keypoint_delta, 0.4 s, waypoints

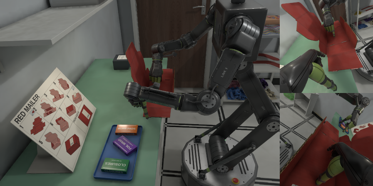R 62 683 1169, -1 100 -1, -21 -1 -98, 73, tips 15 -15 122, 16 102 125, 6 44 74, -10 40 66, -22 39 60. L -29 647 880, 21 97 7, 17 4 -99, 72, tips 15 13 123, 15 -106 123, 6 -44 74, -10 -40 66, -22 -39 60. Base. Camera 1517, -4 53 85, 100 8 0

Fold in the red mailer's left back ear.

R501509500499497491506503522t499507502i501489503m500500500r500500500l501500500 L474510548507496494507504485t501500500i500500500m500500500r500500500l500500500 B500500500
